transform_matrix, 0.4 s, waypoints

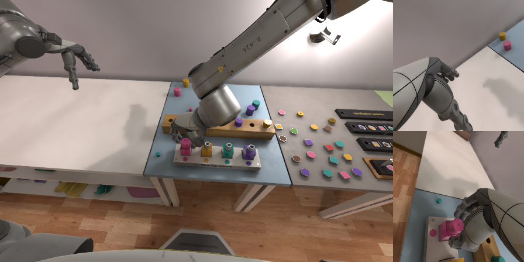R 449 69 90, 0 -1 -100, 50 87 -1, 44, tips 14 21 134, 26 81 136, 7 81 135, -11 43 71. L 609 439 235, 0 0 -100, -100 0 0, 104, tips 9 10 133, 25 -112 135, 6 -113 135, -11 -113 131. Base. Camera 132 6 538, 64 5 -77, 7 -100 0
right matrix: -0.865 0.501 0.005 0.449 0.501 0.865 -0.014 0.069 -0.011 -0.010 -1.000 0.090; gripper: 0.044; thumb: 0.014 0.021 0.134; index: 0.026 0.081 0.136; middle: 0.007 0.081 0.135; ring: -0.011 0.043 0.071
left matrix: 0.001 -1.000 -0.003 0.609 -1.000 -0.001 0.000 0.439 0.000 0.003 -1.000 0.235; gripper: 0.104; thumb: 0.009 0.010 0.133; index: 0.025 -0.112 0.135; middle: 0.006 -0.113 0.135; ring: -0.011 -0.113 0.131
base: 0.000 0.000 0.000

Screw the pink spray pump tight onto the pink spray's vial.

right matrix: -1.000 0.010 0.003 0.449 0.010 1.000 -0.004 0.072 -0.003 -0.004 -1.000 0.092; gripper: 0.045; thumb: 0.013 0.020 0.134; index: 0.026 0.081 0.135
left matrix: 0.001 -1.000 -0.002 0.608 -1.000 -0.001 0.000 0.441 0.000 0.002 -1.000 0.234
